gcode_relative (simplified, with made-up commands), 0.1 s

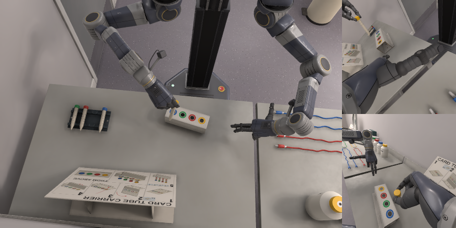R 450 -145 201, -9 45 -89, 84 52 17, 7, tips 15 31 124, 15 63 125, 7 45 63, -10 43 56, -22 41 51. L 493 219 51, 2 7 -100, 24 97 7, 64, tips 123 -19 41, 21 -42 64, 4 -153 102, -16 -136 102, -17 -40 55. Base. Camera 913 -134 1156, -40 -2 -92, -8 100 1

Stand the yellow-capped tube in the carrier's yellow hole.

T1 G91 G1 X3.5 Y14.9 Z2.7 A2.1 B2.9 C-2.0 S0.0
T2 G91 G1 X0.0 Y0.0 Z0.0 A0.0 B0.0 C0.0 S63.6
